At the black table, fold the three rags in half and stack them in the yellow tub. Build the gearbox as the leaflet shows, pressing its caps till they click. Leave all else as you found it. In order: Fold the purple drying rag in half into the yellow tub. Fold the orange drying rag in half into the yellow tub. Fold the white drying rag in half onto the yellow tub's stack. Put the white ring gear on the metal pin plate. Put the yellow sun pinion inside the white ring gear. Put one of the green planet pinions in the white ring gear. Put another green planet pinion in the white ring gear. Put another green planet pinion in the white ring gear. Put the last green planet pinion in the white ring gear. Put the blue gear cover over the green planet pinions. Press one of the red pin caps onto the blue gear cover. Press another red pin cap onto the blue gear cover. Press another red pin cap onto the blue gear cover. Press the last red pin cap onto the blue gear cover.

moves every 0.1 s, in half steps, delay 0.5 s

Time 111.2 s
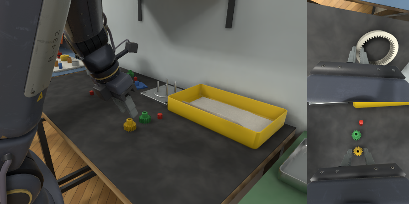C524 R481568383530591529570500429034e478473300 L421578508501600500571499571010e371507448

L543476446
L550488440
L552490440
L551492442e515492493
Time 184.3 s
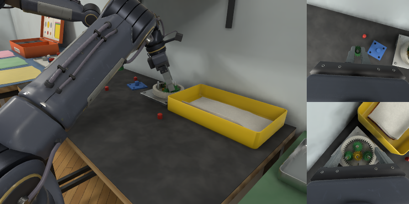C524 R514570442537593500499500400098e484508364 L462560480532586538577499436016e371489434

R500498498500500500500
hold
hold
hold
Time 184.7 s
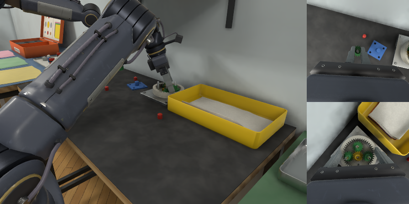C524 R514571442538593500499500400098e484508364 L462560480532586538577499436016e371489434

hold
hold
R498500496
R498502496
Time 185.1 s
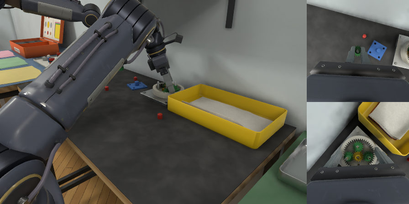C524 R514571442538593500499501400098e484508364 L462560480532587538577499436016e371489434

R498504496
R498506496
R498508496
hold
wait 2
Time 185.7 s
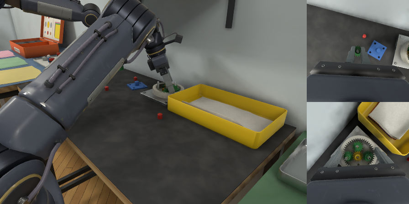C524 R514571442538593501499501400098e485508364 L462560480532586538577499436016e371489434

R498510498498500502500
R496510498
R496510498498502502500
R494510497
R494510499498502502500
R492510499498502502500
R492510499500502502500
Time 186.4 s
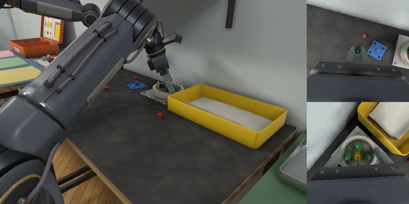C524 R514571442538592500499501400098e484508364 L462560480532586538577499436016e371489434

R492510499500502502500
R494510497498502502500
R494510497498502502500
R498506498500502500500
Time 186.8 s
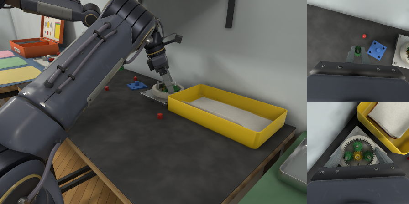C524 R514571442538592500498501400098e484508364 L462560480532586538577499436016e371489434

hold
hold
hold
R498506498
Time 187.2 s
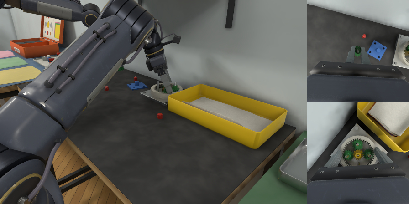C524 R513572442538593499496500400098e483509365 L462560480532586538577499436016e371489434

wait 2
R498496498 L500498498500508500500
R498486498 L502496496500516500500
R498470498 L502496496500524500500
R500456498 L503494492500530500500
R499454494500498500500 L503496492500534500500
R497458490500494500500 L507496491500532498500
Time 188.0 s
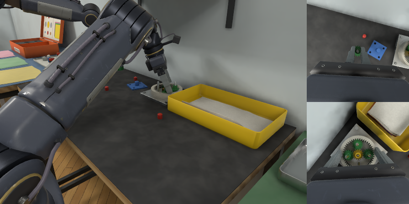C524 R513572442538592498496500400098e483509365 L462560480533586538577499436016e371489434

R494468475500484500500 L511496487500526498500
R491480461500474500500 L516496481500516500500
R490494453500468502500 L520496478
R488500451500466502500 L522496476500502500500
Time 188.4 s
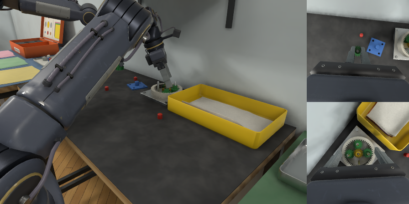C524 R512565442538593499496500400098e482507365 L463559479539587532564500423016e368491436

R488502453500466502500 L518496480
R486502453500466500500 L518496480
R486502453500466500500 L518498480
R486504453500466500500 L520498478
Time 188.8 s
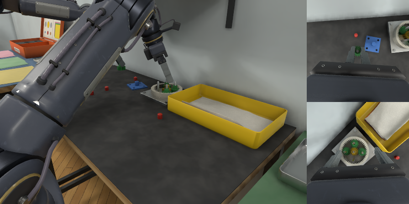C524 R511560436537593505513500401098e485498354 L466559476544586525551499414016e367493438

R486504451500466502500 L520498478
R486506451500466502500e518484437 L524498476
R489506449500468502500e516486437 L527498472
R489508449500468500500e512488439 L529498470
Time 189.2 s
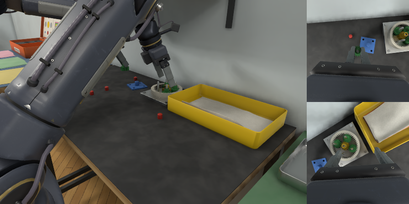C524 R508561427535593512534500406098e489492344 L469558473544586525550499414016e369493438

R489508447500466500500 L531498469
R489508447500466500500 L531498469
R489508447500466500500 L533498469
R489510447500466502500 L535498467500502500500
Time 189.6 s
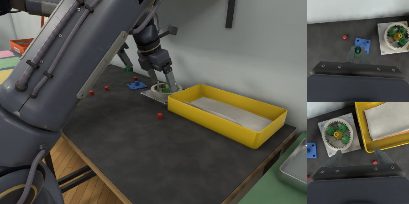C524 R506562418531593521556500417098e492487331 L474558469544587525550499414016e373493438

R490512453500472502500 L542498458500512500500
R491514461500476500500 L551500450500520500500
R494514477500486500500 L553502449500528500500
R497514492 L550500452500532498500
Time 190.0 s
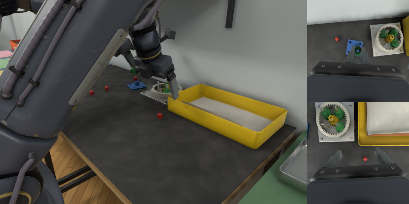C524 R504564406524593529576500435098e493484315 L482558462544587525550499414016e380493437

R498512498 L549500452500534498500
R498512500500500500500 L544500456500532500500e537532515
R498508500 L538500461500526500500e533530513
R498506500 L526500474500520498500
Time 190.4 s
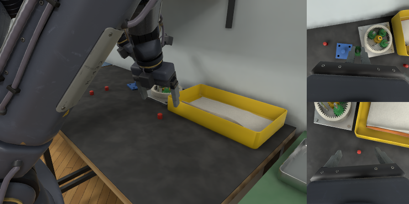C524 R502567398519593532586500449098e493482306 L492559453546587519539499408016e387496438

R498502498 L511498487
L503498494
L498498498500500500500
hold
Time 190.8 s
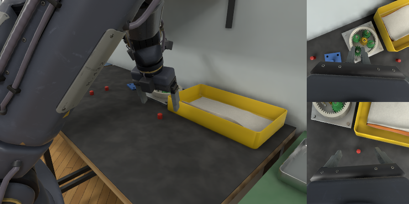C524 R502570398518593532586501449098e493483307 L501559444549587508518499402016e394501441

hold
hold
hold
R498500502
hold
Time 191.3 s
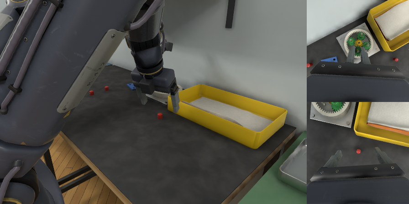C524 R502570398518593532586501449098e493483307 L503559443550586506513499401016e395502441

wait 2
R498498498 L498502500
L498506500
L498508500
L498508500
L498510500
L500510498
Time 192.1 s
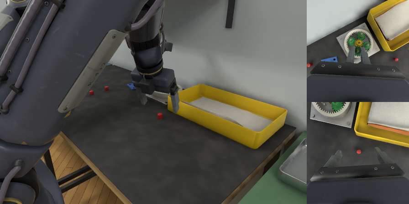C524 R502570398518593532586501449098e494483308 L503559443550586506513499401016e395502441

L500508498
L498508498
L498508500
L498510500
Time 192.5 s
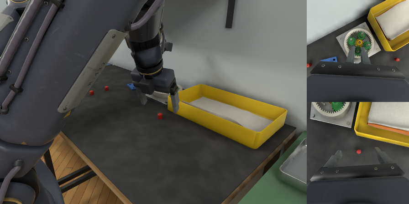C524 R502570398518593532586501449098e494483308 L503561443550586506513499401016e396503441

L498508500
L498508500
L498508500
L498510498
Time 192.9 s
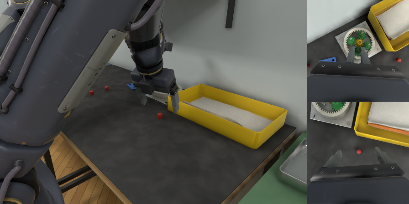C524 R502570398518593532586501449098e494483308 L503563443550586506513499401016e396504442

L498510498
L498510498
L498508498
L498508498
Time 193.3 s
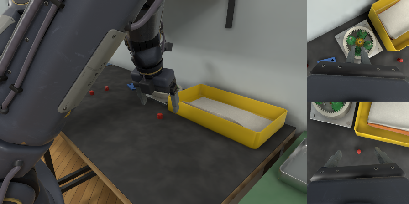C524 R502570398518593532586501449098e494483308 L503565443550586506514499401016e396504442

L500508498
L500510500
L498508500
L498508500
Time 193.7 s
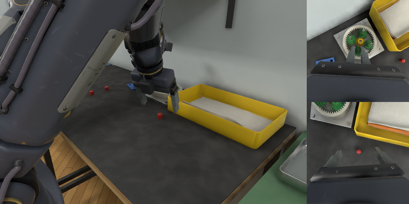C524 R502570398518593532586501449098e494483308 L503567443550586506514499401016e396505442

L498506498
hold
hold
hold
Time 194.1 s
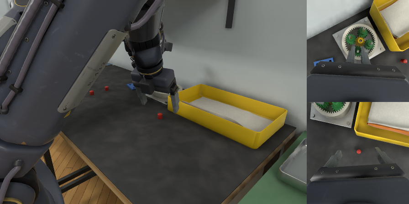C524 R502570398518593532586501449098e494483308 L503569443550586506513499401016e397505443

L498498500500500500510
L498498500500500500506
hold
hold
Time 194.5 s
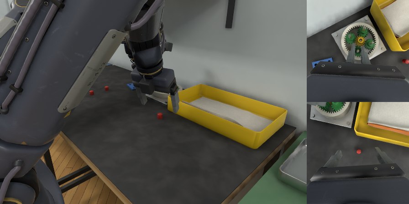C524 R502570398518593532586501449098e494483308 L503571443550586506513499401016e397506443

hold
hold
hold
hold
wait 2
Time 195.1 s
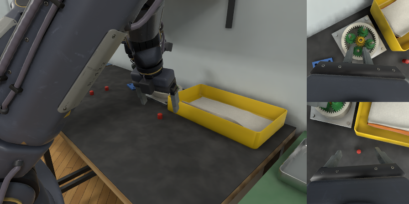C524 R502570398518593532586501449098e494483308 L503571443550586506513499401026e397506443

L500494498
L500488498
L498480498
L498472500
L498468500
L500466498
L498470498
L498476498
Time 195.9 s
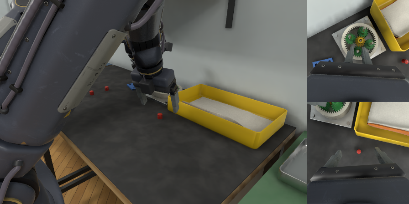C524 R502570398518593532586501449098e494483308 L503570443550586506513499401022e396505443

L498486500
hold
hold
L498498498
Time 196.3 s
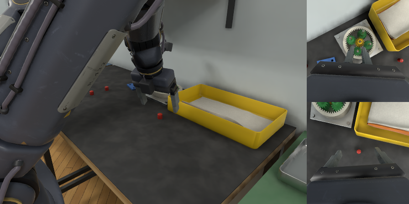C524 R502570398518593532586501449098e494483308 L503563443550586506513499401022e396503441

hold
L491498505502498502510
L482498518502492504500
L469496535500486504500
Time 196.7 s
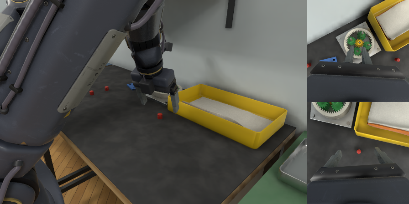C524 R502570398518593532586501449098e494483308 L503561443550586506513499401022e396503441

L455496548499482506500
L447498555499480506500
L447502557499480506500
L448506560499478506500e471500507
L451510558499478506500
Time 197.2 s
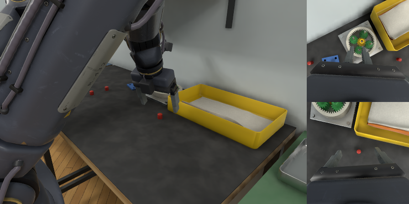C524 R502570398518593532586501449098e494483308 L501561445548587508517500401030e395502441

L453520552500480504500
L462536541500486504500
L476544526500490502500
L489540509
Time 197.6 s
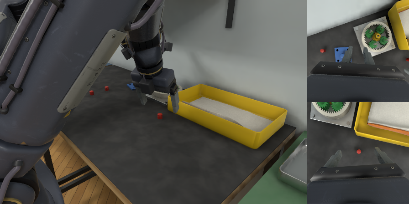C524 R502570398518593532586501449098e494483308 L491561457543589514531500405032e388499441

L496528502
hold
hold
L498498498
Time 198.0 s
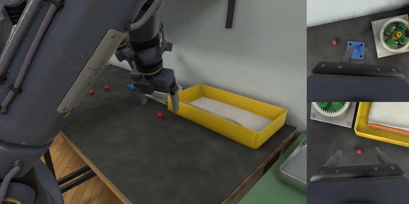C524 R502570398518593532586501449098e494483308 L482567467538591519542501409032e384500442

hold
L498502498
L500506498
L500508498498500500500
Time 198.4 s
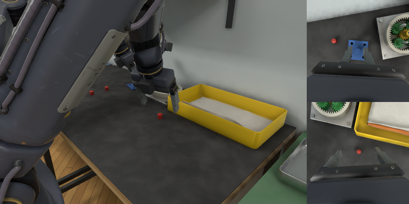C524 R502570398518593532586501449098e494483308 L481572468538590519544501410032e383501444

L500510498
L498510500
L498510498
L498510498
L498510498500502500500
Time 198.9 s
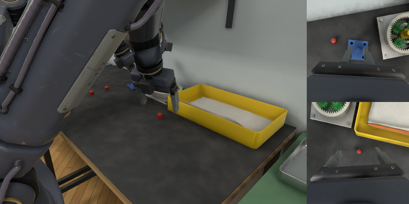C524 R502570398518593532586501449098e494483308 L481573467538591519544501410032e384502444

L498508500
hold
hold
hold
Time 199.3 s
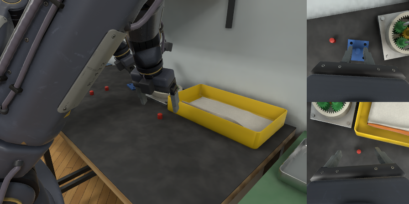C524 R502570398518593532586501449098e494483308 L481576467538591518544500410032e384503444

L500498498500500500468
hold
hold
hold
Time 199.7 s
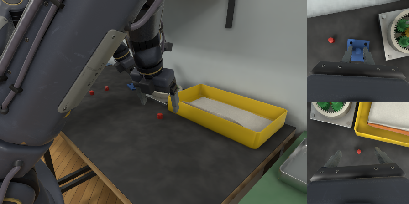C524 R502570398518593532586501449098e494483308 L481577468538591518543500410032e384503445

hold
hold
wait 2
L498480498
L498462498500498500500
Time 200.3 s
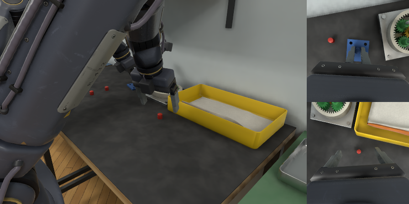C524 R502570398518593532586501449098e494483308 L481577467538591518543500410016e384503445

L500440496
L503432494500498500500
L515434485500494500500
L528448474500490500500
L544468462500486500500
L550486456500484500500
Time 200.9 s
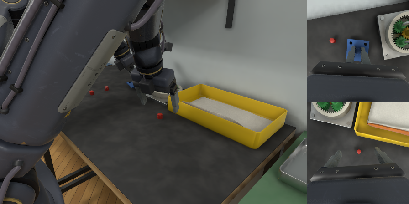C524 R502570398518593532586501449098e494483308 L481573467538591518543500410016e384502444

L557496451500484500500
L555498451502486500500e562510483
L555498451502486500500e562512482
L555500451500486500500
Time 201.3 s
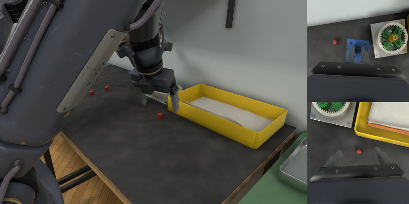C524 R502570398518593532586501449098e494483308 L484561465537591519547500412016e386498440

L555500451500486500500
L550502452500488498500
L539504463500492498500
L524506478500494500500
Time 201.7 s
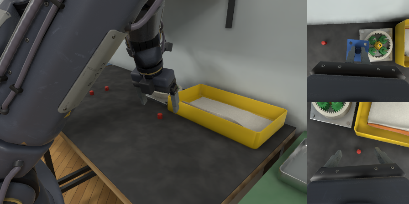C524 R502570398518593532586501449098e494483308 L497559454534591524557500418016e401499436

L511506489
hold
hold
hold
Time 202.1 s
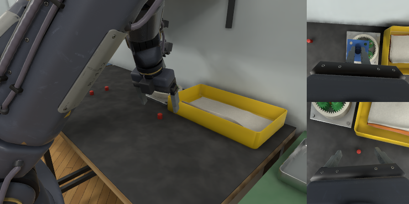C524 R502570398518593532586501449098e494483308 L507560446532591527564500423016e410500431

hold
hold
L498500500
L496502500500500498500
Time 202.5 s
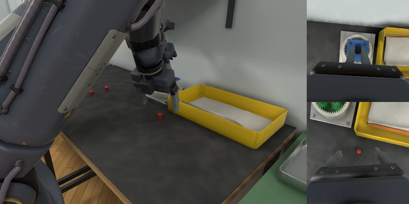C524 R502570398518593532586501449098e494483308 L511561443531591527566500425016e414501429

L496506500
L498506500
L498506500
L498504500
L498504500
L498506500
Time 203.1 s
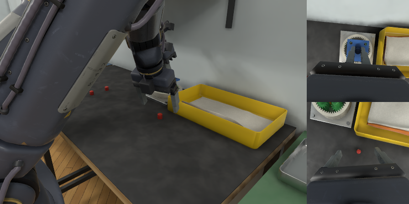C524 R502570398518593532586501449098e494483308 L511562443532591527566500425016e414501429

L498506500
L498504500
L498504498
L498506498
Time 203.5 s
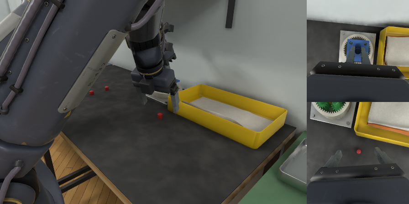C524 R502570398518593532586501449098e494483308 L511563443532591527566499425016e414501430

L498506500
L498504500
L498504500
L498504498
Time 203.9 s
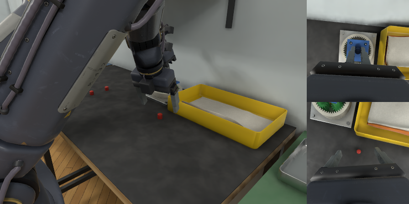C524 R502570398518593532586501449098e494483308 L511564443532591527566499425016e414502430

L498504500
L498506498
L498508500
L498498500
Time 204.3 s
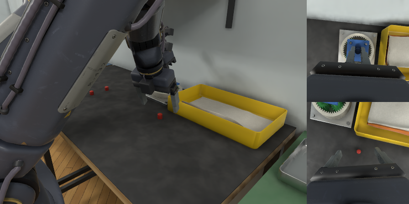C524 R502570398518593532586501449098e494483308 L511566443532591527566499425016e414502430

hold
hold
hold
hold
hold
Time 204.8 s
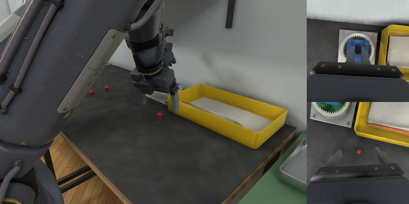C524 R502570398518593532586501449098e494483308 L511566443532591528566500425016e414502430

L498498498500500500511
hold
hold
hold
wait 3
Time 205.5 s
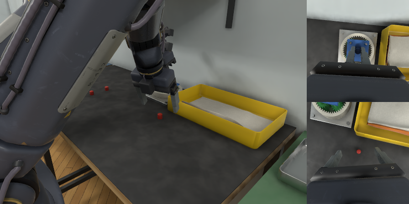C524 R502570398518593532586501449098e494483308 L511566443532591528566500425023e414502430

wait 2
L498492500
L498486500
L498476500
L498472498
L498474498
L498480500
hold
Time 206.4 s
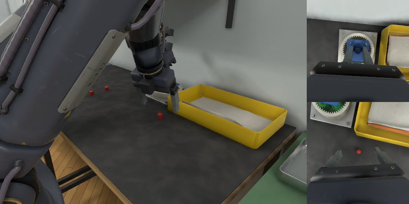C524 R502570398518593532586501449098e494483308 L511566443532591527566500425027e414502430

hold
L498498498
hold
R498498500500500500460 L498498502
